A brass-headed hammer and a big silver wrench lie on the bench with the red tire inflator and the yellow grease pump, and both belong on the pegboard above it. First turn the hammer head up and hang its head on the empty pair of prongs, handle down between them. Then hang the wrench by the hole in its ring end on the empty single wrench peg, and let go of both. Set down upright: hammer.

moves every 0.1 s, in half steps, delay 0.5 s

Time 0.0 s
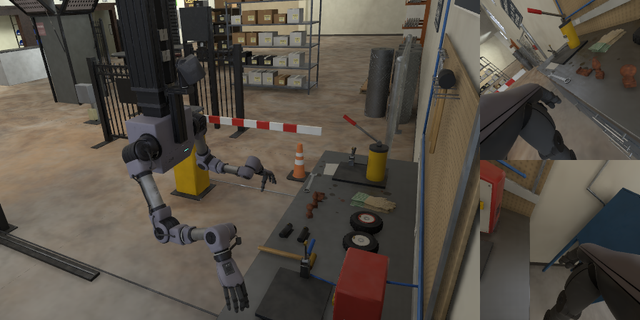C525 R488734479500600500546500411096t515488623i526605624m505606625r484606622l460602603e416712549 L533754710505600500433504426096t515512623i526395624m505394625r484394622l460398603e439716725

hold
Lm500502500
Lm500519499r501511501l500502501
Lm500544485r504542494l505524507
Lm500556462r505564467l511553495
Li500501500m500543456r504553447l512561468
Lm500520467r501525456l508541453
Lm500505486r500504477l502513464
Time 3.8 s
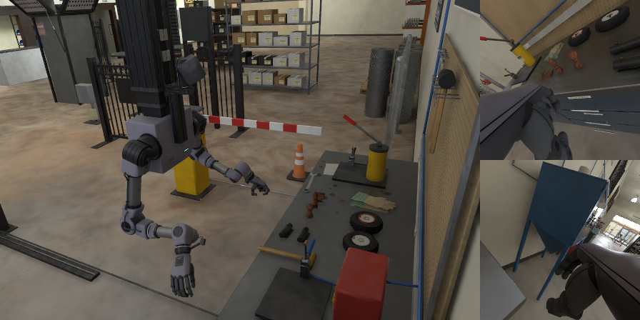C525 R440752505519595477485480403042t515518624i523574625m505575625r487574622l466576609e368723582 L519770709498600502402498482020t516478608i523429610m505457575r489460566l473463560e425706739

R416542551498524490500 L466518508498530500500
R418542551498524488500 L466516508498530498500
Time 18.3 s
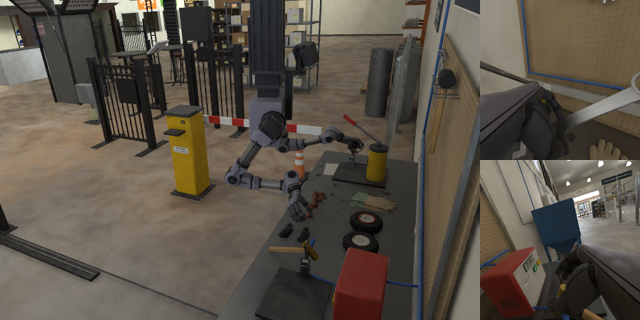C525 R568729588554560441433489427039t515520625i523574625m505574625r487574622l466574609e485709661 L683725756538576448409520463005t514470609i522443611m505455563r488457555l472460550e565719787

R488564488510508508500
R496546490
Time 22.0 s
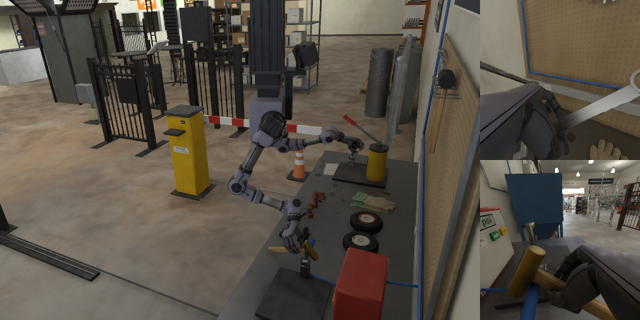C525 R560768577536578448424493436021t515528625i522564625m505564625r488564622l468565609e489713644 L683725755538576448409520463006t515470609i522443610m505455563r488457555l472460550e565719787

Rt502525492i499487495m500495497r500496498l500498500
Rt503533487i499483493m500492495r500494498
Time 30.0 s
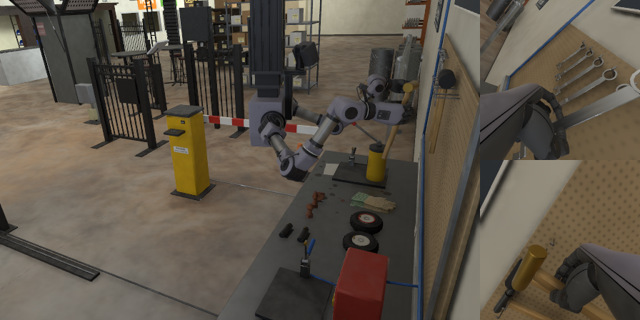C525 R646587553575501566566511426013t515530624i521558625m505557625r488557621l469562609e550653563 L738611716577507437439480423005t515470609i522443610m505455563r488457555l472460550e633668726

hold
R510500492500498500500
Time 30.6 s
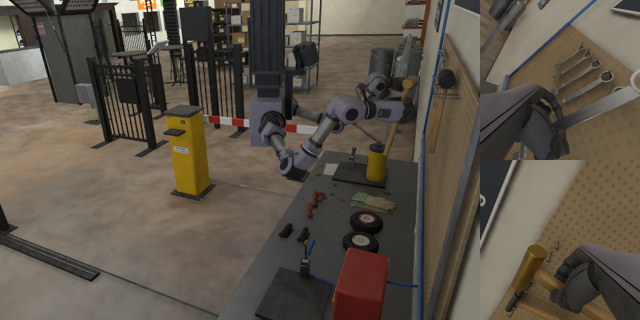C525 R645585553573496568568509428013t515530624i521558625m505557625r488557621l469562609e549652563 L738609716578507437440479423005t515470609i522443610m505455563r488457555l472460550e634665725

R548498472t506531487r500497499
R544498478
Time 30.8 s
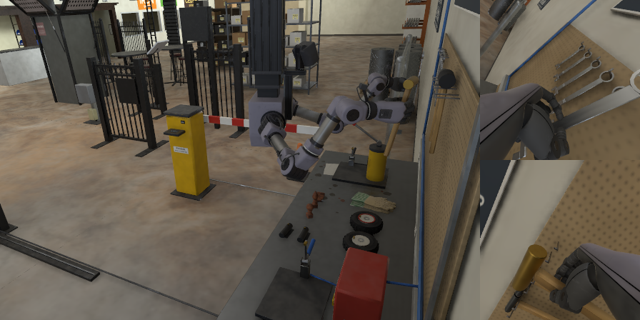C525 R646585551572496569569509428013t515530624i521558625m505557625r488557621l469562609e551652563 L738609716578507437440479423005t515470609i522443610m505455563r488457555l472460550e634665725

R544496480
R542496482
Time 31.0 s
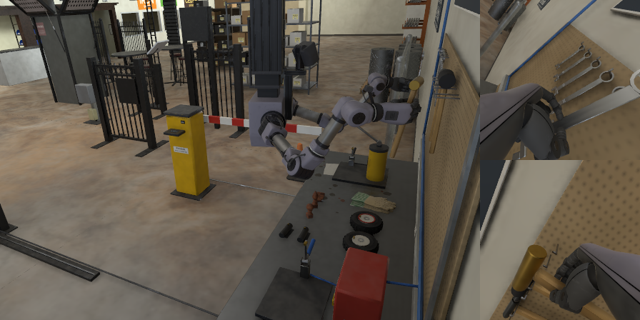C525 R651585548572494570570508429013t515530624i521558625m505557625r488557621l469562609e557653565 L738609716578507437440479423005t515470609i522443610m505455563r488457555l472460550e634665725

R538498482
R530504486500500500500
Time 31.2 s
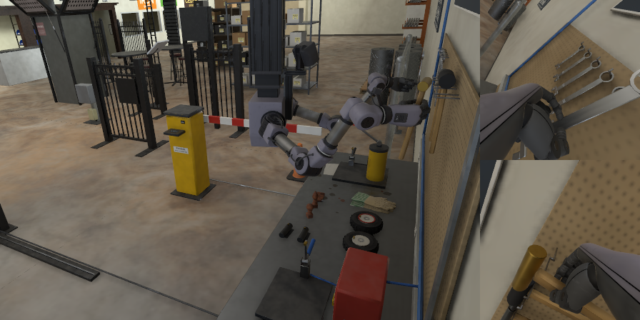C525 R656585545571492570571507430013t515530624i521558625m505557625r488557621l469562609e565652568 L738609716578507438440479423005t515470609i522443610m505455563r488457555l472460550e634665725

R520510492
R510514496
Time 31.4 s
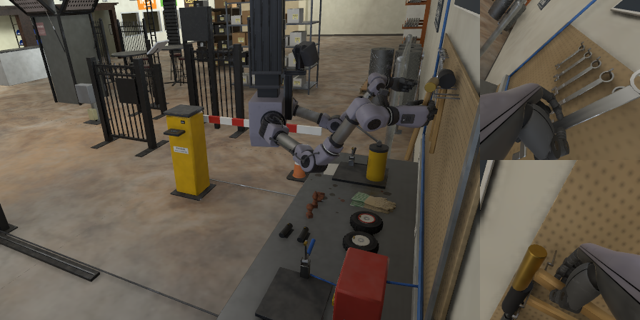C525 R661585542571492570571507429013t516530624i521558625m505557625r488557621l469562609e571649570 L738609716578507438440479423005t515470609i522443610m505455563r488457555l472460550e634665725

R504516498
R500512500
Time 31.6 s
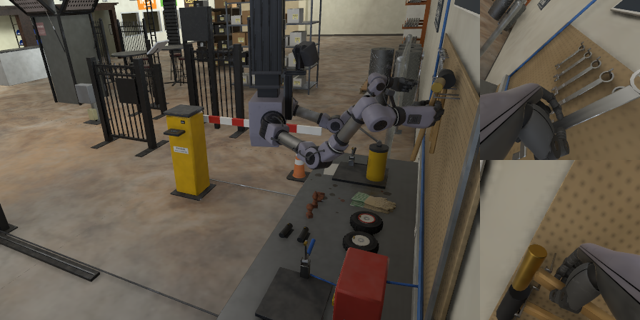C525 R665585540571492570571507430013t516530624i521558625m505557625r488557621l469562609e576646572 L738609716578507438440479423005t515470609i522443610m505455563r488457555l472460550e634665725

R500508500
R500502498
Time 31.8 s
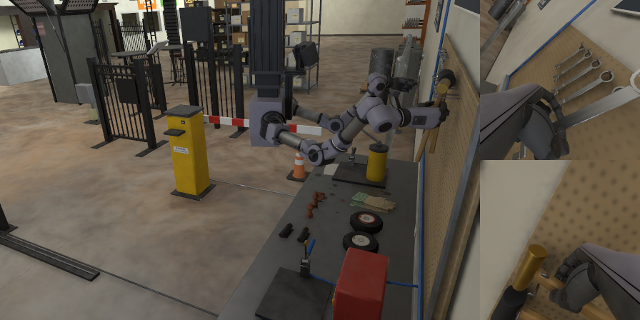C525 R668586539571492570571507430013t516530624i521558625m505557625r488557621l469562609e579643574 L738609716578507437440479423005t515470609i522443610m505455563r488457555l472460550e634665725

R500502498
hold
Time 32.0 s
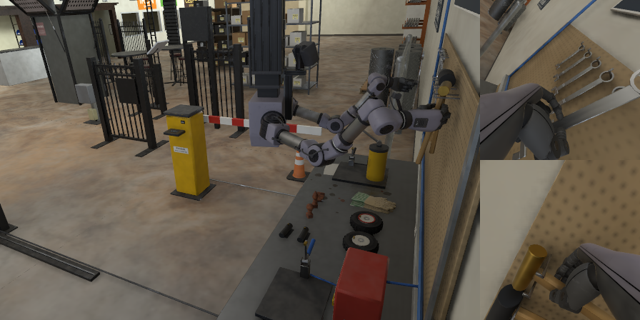C525 R669588539571492570571507430013t516530624i521558625m505557625r488557621l469562609e579644574 L738609716578507437440479423005t515470609i522443610m505455563r488457555l472460550e634665725

hold
R500504498t502516495i499492497m500496498r500499499
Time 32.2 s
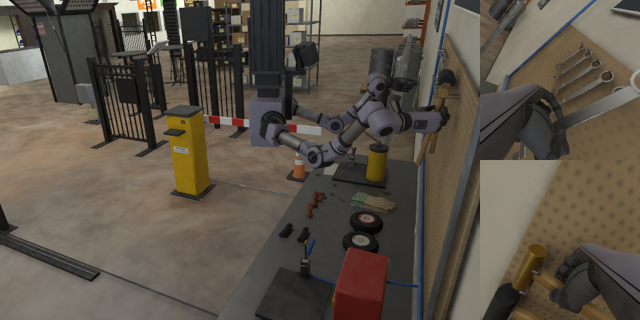C525 R669590539571492570571507430013t516530624i521558625m505557625r488557621l469562609e579646574 L738609716578507437440479423005t515470609i522443610m505455563r488457555l472460550e634665725

Rt499500500i500499500m500499500r500500501
Rt500499500i500501500m500501500r500501500l500501500
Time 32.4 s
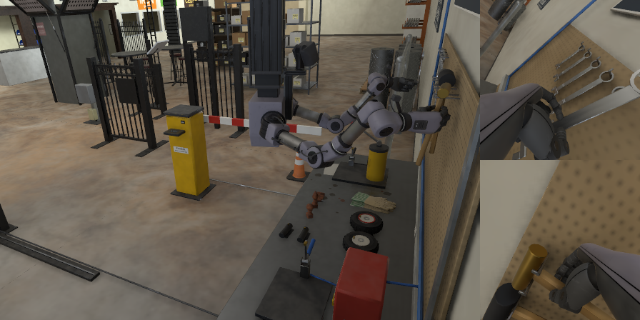C525 R669590539571492570571507430013t516530624i521558625m505557625r488557621l469562609e578646574 L738609716578507437440479423005t515470609i522443610m505455563r488457555l472460550e634665725

Rr500501500
Rt500500499i500501500m500501500r500501499l500502500
Ri500501500m500501500r500501500l500502500
Rt500496500i500505500m500505500r500505500l499505500
Rt499494500i501510499m500509499r499510500l498508500
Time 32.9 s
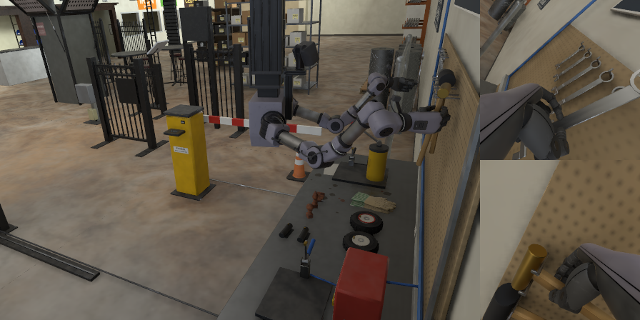C525 R669590539571492570571506429014t516529624i521558625m505558625r488558621l469562609e578646574 L738609716578507437440479423005t515470609i522443610m505455563r488457555l472460550e634665725

Rt499495501i501508500m500509500r499509500
Rt499499500m500506500l499503500
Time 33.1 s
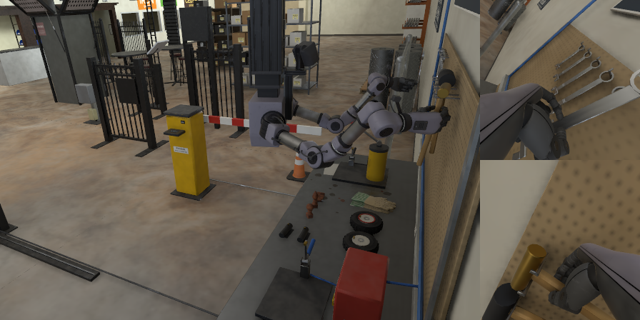C525 R669590538571492570571507429017t516528625i522560625m505559625r488559621l469563609e578646574 L738609716578507437440479423005t515470609i522443610m505455563r488457555l472460550e634665725

hold
Rl500499500
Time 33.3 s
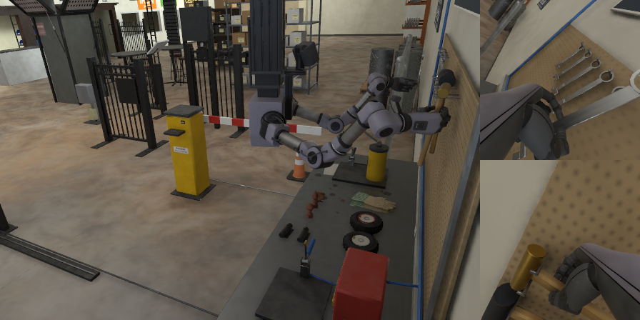C525 R669590538571492570571507429017t516528624i522560626m505560626r488559621l468564609e578646574 L738609716578507437440479423005t515470609i522443610m505455563r488457555l472460550e634665725

hold
hold
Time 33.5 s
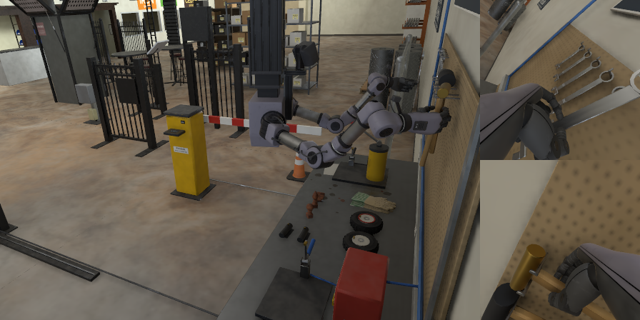C525 R669590538571492570571507429024t516525624i522564625m505563625r488563621l468568609e578646574 L738609716578507437440479423005t515470609i522443610m505455563r488457555l472460550e634665725

hold
R498498496 L508498490
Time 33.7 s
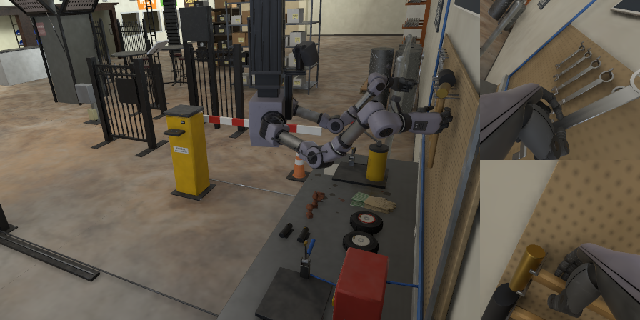C525 R669590538571492570571507429032t515522625i522569625m505569625r487569621l467571609e578646574 L738609716578507437440479423005t515470609i522443610m505455563r488457555l472460550e634665725

R494498490 L516498478500502500500
R490498480 L526498464
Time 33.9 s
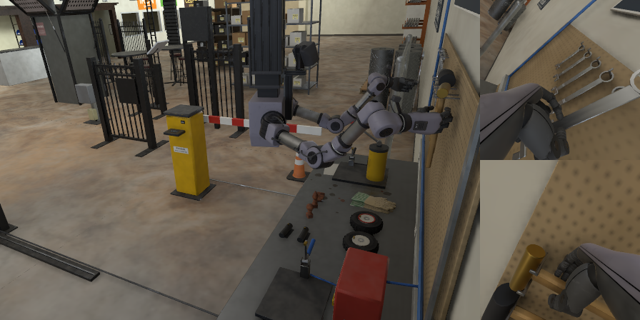C525 R669590538571492570571507429031t515524624i522569625m505569625r487569621l467571609e578646574 L738609716578507437440479423005t515470609i522443610m505455563r488457555l472460550e634665725

R484498474 L534500454498502498500
R472496474 L540500450
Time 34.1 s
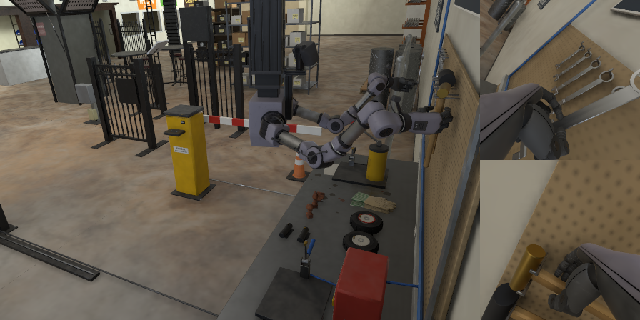C525 R669590538571492570571507429031t515524624i522569625m505569625r487569621l467571609e578646574 L738609716578507437440479423005t515470609i522443610m505455563r488457555l472460550e634665725

R460496482 L538500456
R444494495500498500500 L536498466500502500500
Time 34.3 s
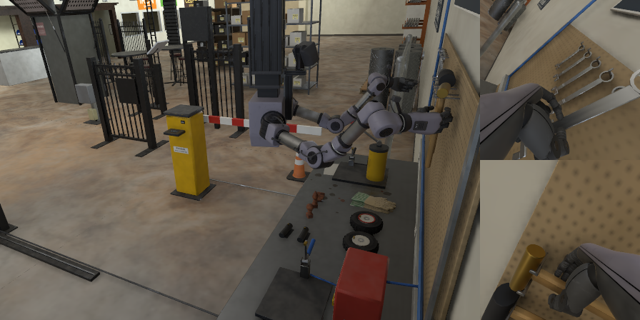C525 R669590538571492570571507430031t515524624i522569625m505569625r487569621l467571609e578646574 L739609715578507437440479423005t515470609i522443610m505455563r488457555l472460550e634665725

R434492507500494500500 L532498476
R428488519500490500500 L532498484
